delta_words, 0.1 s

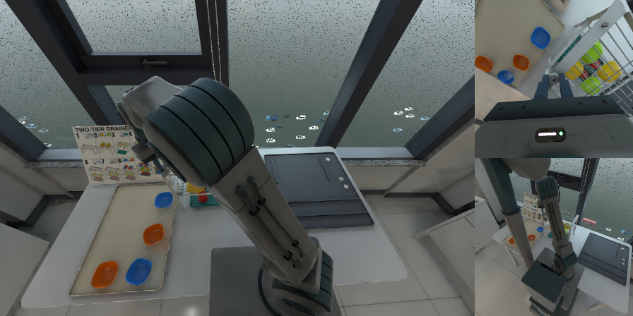R -259 490 398, 1 100 1, 64 -2 77, 21. Base. Camera 790, 0 75 66, 100 0 0

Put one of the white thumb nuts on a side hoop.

R down 2 near 1 tipaway 0 close 21 B500500500
